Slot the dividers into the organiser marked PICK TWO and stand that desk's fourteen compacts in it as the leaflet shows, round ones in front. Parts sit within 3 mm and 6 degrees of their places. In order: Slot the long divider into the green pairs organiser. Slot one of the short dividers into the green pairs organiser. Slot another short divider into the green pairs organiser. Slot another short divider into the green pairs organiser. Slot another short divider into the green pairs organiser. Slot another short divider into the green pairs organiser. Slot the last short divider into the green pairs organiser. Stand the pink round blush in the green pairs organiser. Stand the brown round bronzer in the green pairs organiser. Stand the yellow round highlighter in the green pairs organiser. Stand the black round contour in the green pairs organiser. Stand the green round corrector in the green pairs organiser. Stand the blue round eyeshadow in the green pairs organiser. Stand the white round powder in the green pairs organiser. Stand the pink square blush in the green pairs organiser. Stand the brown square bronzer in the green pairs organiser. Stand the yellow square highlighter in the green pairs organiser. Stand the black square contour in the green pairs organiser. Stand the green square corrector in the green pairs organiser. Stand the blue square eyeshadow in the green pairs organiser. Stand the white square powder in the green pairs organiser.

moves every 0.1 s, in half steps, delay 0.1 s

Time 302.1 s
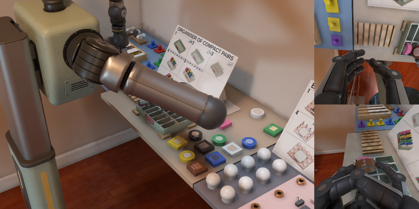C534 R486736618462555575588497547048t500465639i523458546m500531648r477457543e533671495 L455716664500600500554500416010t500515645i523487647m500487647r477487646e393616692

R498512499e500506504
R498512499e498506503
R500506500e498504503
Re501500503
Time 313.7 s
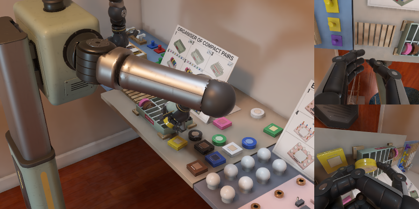C534 R505736579466579551452438563049t500464639i523457547m500531647r477456544e535646474 L455716663500600500554500416010t500515645i523487647m500487647r477487646e393617692

R483492534488542542500e504518519
R484494533488544542500
R485494531487544544500
R485494531488544542500
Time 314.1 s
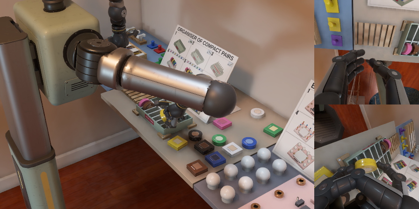C534 R502735587459572556495437578049t500464639i523457547m500531647r477456544e536650478 L455716664500600500554500416010t500515645i523487647m500487647r477487646e393617692

R484494530488542542500
R485494528488542542500
R485496528488544542500
R485498528488544542500
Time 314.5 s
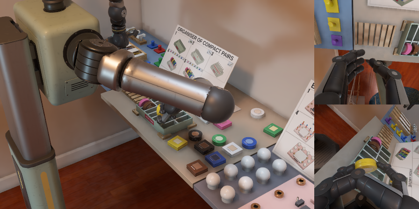C534 R499734594456565563539451578049t500464639i523457547m500531647r477456544e535655480 L455716664500600500554500416010t500515645i523487647m500487647r477487646e393617692

R486498527488542542500
R488502523488542542500e493524503
R487504520489542540500e492524502
R492504514491532530500
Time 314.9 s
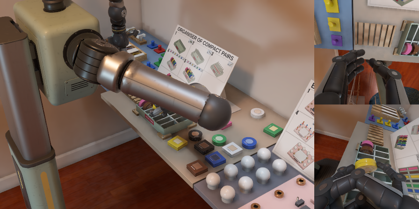C534 R496734601458558570574477563049t500464639i523457547m500531647r477456544e533661480 L455716664500600500554500416010t500515645i523487647m500487647r477487646e393617692

R494506506495520520500
R496504502498512511500
R498502499500506504500
R499500497499504502500
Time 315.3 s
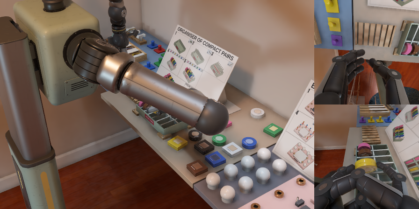C534 R495735603462554575587493549049t500464639i523457547m500531647r477456544e532665480 L455716664500600500554500416010t500515645i523487647m500487647r477487646e393617692

R499502497499502502500
R498500499499502502500
hold
hold
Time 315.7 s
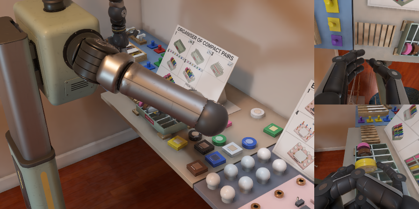C534 R495735603462555575588495548049t500464639i523457547m500531647r477456544e532665480 L455716664500600500554500416010t500515645i523487647m500487647r477487646e393617692

R497500498
hold
hold
hold
R493498512
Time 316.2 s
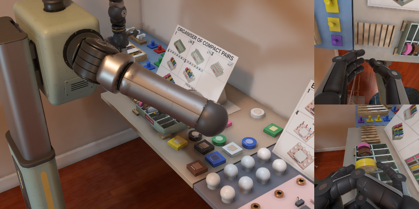C534 R495736603463555575588495547049t500464639i523457547m500531647r477456544e532665480 L455716664500600500554500416010t500515645i523487647m500487647r477487646e393616692

R485500524502498501500
R481500531499498502500
R481500531
R482500524500500500500
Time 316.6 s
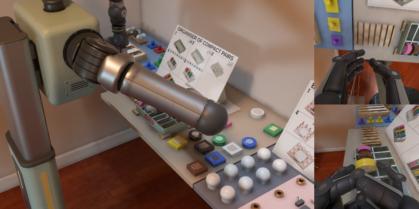C534 R492736607461554575587496548049t500464639i523457547m500531647r477456544e532667484 L455716664500600500554500416010t500515645i523487647m500487647r477487646e393616692

R488502516
R495500508
R496502502
R498504499
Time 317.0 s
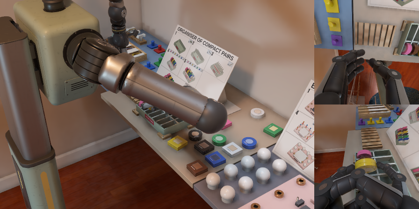C534 R490736612461554574587496548049t500464639i523457547m500531647r477456544e532669488 L455716664500600500554500416010t500515645i523487647m500487647r477487646e393616692

R498508499
R498512499
R498512499e502502508
R498508499
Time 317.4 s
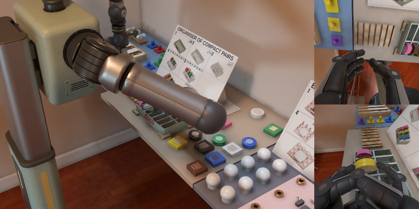C534 R489738612461554574587496548049t500464639i523457547m500531647r477456544e532670489 L455716664500600500554500416010t500515645i523487647m500487647r477487646e393616692

hold
hold
R499498497
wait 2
R499498497
hold
R499498497
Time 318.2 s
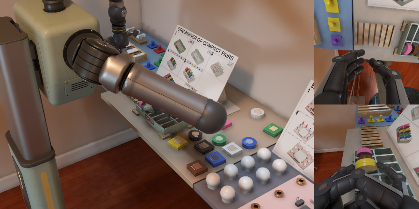C534 R489739612461554574588496548049t500464639i523457547m500531647r477456544e532670489 L455716664500600500554500416010t500515645i523487647m500487647r477487646e393617692

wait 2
R498502499m500497499
R498506499t500504499m500498500
R498508499
R498510499t500502500m500495499
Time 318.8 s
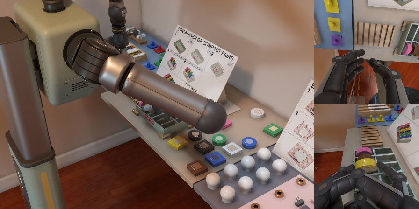C534 R489740612461554574587496548050t500465639i523457547m500533647r477456544e532671489 L455716664500600500554500416010t500515645i523487647m500487647r477487646e393617692

R497510498
R497510498
R498508499
R498506499
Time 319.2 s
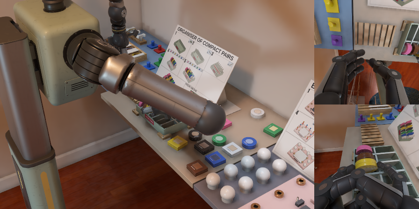C534 R489743612461554574588496548050t500464639i523457547m500533647r477456544e532672490 L455716664500600500554500416010t500515645i523487647m500487647r477487646e393617692

R498504499
R498502499
hold
hold
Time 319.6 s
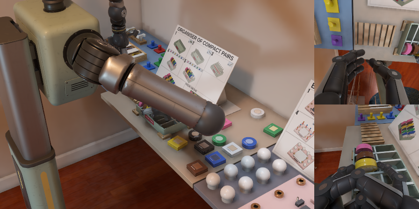C534 R489744612461554574587496548050t500464639i523457547m500532647r477456544e531673490 L455716664500600500554500416010t500515645i523487647m500487647r477487646e393617692

hold
Rt500500499i500500499m500503500r500500499
Ri500500499r500500499
Ri500500499m500503500r500501500
Ri500501500m500503500r500501500
hold
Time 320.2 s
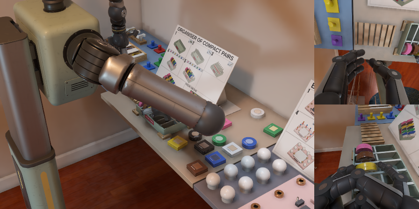C534 R489744612461554574587496548053t500464639i523456547m500535647r477455545e531673490 L455716664500600500554500416010t500515645i523487647m500487647r477487646e393617692

Rm500502500r500500499
Ri500500499m500502500
hold
Rm500502500
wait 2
R499480497500494496500m500503499
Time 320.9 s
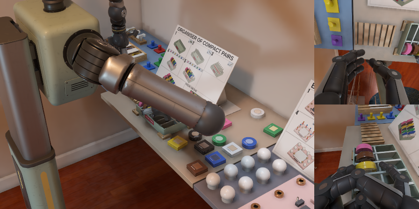C534 R489744612461554574588496548056t500464638i523456548m500539647r477455545e531673490 L455716664500600500554500416010t500515645i523487647m500487647r477487646e393617692

R499462497502488489500
R506458494504482482500
R512464489504476474500
R521472485506470468500e519454507
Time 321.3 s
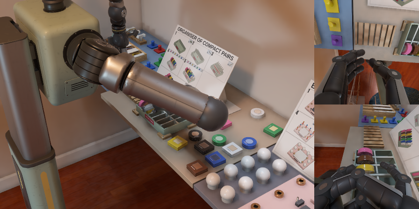C534 R490737611460557572581486557059t500464638i523456548m500541646r477455545e533669490 L455716664500600500554500416010t500515645i523487647m500487647r477487646e393617692

R527482479506466464500e518454509
R532492475507462459500e515458507
R533498473508460458500e513462506
R534500472508460458500
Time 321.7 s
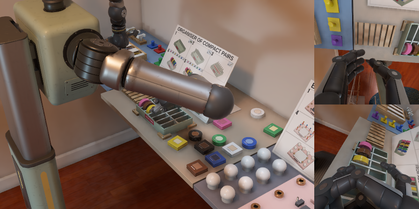C534 R496734607459565564556463574059t500464638i523456548m500541646r477455545e537659491 L455716664500600500554500416010t500515645i523487647m500487647r477487646e393616692

R536502473506460457500
R536500473507458455500
R534500472509458456500
R534502472508460458500
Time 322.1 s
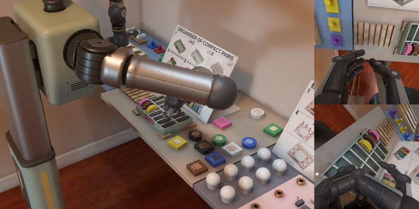C534 R504735601463574556516445582059t500464638i523456548m500541646r477455545e539652491 L455716664500600500554500416010t500515645i523487647m500487647r477487646e393617692

R534502472506460457500
R534502472507458455500e504468500
R533502473508460458500e503470495
R536502473509460456500
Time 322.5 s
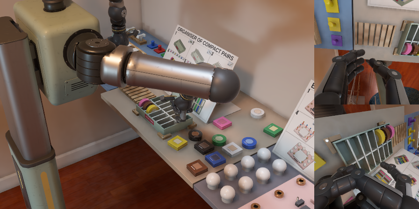C534 R512736595472581551473442577059t500464638i523456548m500541646r477455545e540646490 L455716664500600500554500416010t500515645i523487647m500487647r477487646e393616692

R532502471507460455500
R532502471507460455500
R534502472506460457500
R534502472506458457500
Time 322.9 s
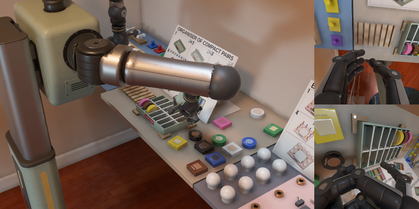C534 R520737589485585550434454559059t500464638i523456548m500541646r477455545e539641486 L455716664500600500554500416010t500515645i523487647m500487647r477487646e393617692

R534502472509458456500
R534504472509460456500e491492469
R532504471508462458500e490492470
R524502477505468465500
